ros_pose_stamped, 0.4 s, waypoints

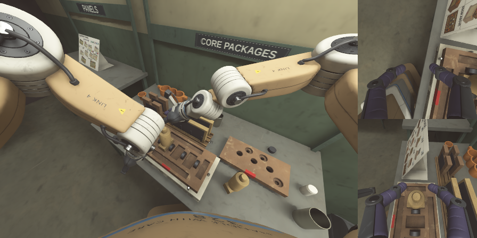R 449 34 324, 49 57 -65, 76 -65 0, 41, tips 0 -29 146, 0 29 147. L 317 169 211, 18 38 -91, 90 -44 0, 46, tips 0 32 146, 0 -31 146. Base. Camera 97 -7 689, 67 -5 -74, -8 -100 0
right_pose: {position: {x: 0.4490, y: 0.0343, z: 0.3238}, orientation: {x: -0.826, y: -0.381, z: -0.378, w: 0.172}}
right_gripper: {position: 0.0408}
right_thumb: {thumb_x: 0.0000, thumb_y: -0.0288, thumb_z: 0.1461}
right_index: {index_x: 0.0000, index_y: 0.0286, index_z: 0.1468}
left_pose: {position: {x: 0.3169, y: 0.1687, z: 0.2113}, orientation: {x: -0.829, y: -0.517, z: -0.182, w: 0.116}}
left_gripper: {position: 0.0457}
left_thumb: {thumb_x: 0.0000, thumb_y: 0.0316, thumb_z: 0.1462}
left_index: {index_x: 0.0000, index_y: -0.0307, index_z: 0.1464}
base: {forward: 0.0000, left: 0.0000, turn_left: 0.000}

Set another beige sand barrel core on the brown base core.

right_pose: {position: {x: 0.4487, y: 0.0363, z: 0.3235}, orientation: {x: -0.826, y: -0.382, z: -0.378, w: 0.171}}
right_gripper: {position: 0.0406}
right_thumb: {thumb_x: 0.0000, thumb_y: -0.0294, thumb_z: 0.1457}
right_index: {index_x: 0.0000, index_y: 0.0282, index_z: 0.1468}
left_pose: {position: {x: 0.3180, y: 0.1675, z: 0.2121}, orientation: {x: -0.828, y: -0.518, z: -0.181, w: 0.116}}
left_gripper: {position: 0.0458}
left_index: {index_x: 0.0000, index_y: -0.0308, index_z: 0.1464}
